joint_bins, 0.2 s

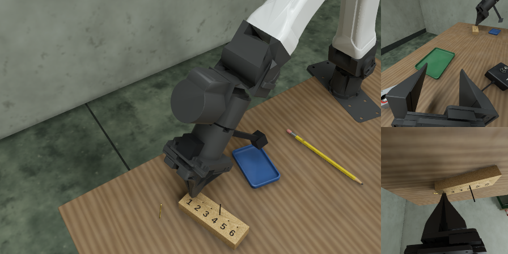R joints 19 17 110 16 88 -2, 476 -153 37, 56 22 -80, -37 93 0, 1. L joints -56 18 130 62 21 44, 314 372 104, 68 -67 -30, -73 -64 -23, 75. Camera 596 177 600, -22 -63 -75, -93 36 -3

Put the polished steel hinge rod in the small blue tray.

128 128 125 133 128 128 0 128 128 128 128 128 128 255
